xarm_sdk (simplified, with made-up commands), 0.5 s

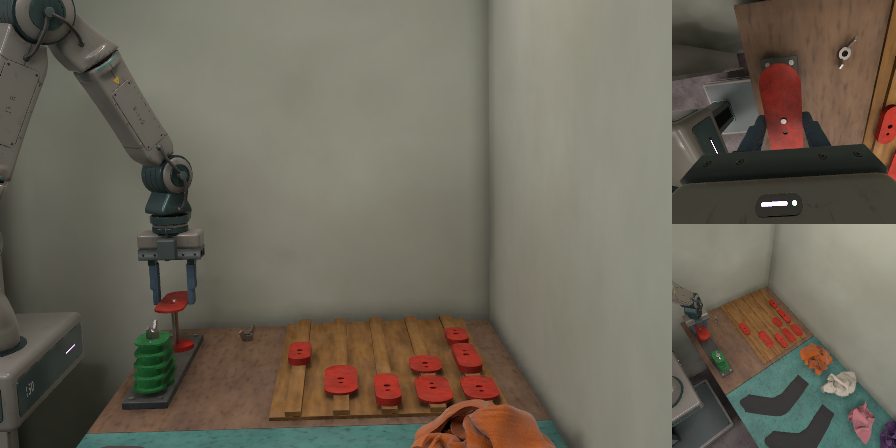R 340 217 107, 0 0 -100, 100 -3 0, 51. Base. Camera 648 -1321 478, -1 99 -16, 100 0 -3
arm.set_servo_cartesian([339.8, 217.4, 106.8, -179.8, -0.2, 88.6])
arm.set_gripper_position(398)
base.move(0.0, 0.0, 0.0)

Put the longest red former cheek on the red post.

arm.set_servo_cartesian([340.5, 217.0, 57.5, -179.8, -0.2, 88.6])
arm.set_gripper_position(326)
base.move(-0.1, 0.0, 0.0)
